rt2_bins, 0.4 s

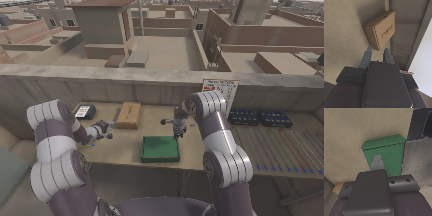R 491 -90 133, 1 5 -100, -100 0 -1, 0. L 560 320 171, 77 -23 -59, 48 -40 78, 35. Base. Camera 26 1 837, 72 -1 -69, -1 -100 0

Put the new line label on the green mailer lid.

0 128 128 128 128 128 128 255 139 140 126 77 99 127 160 128 128 128
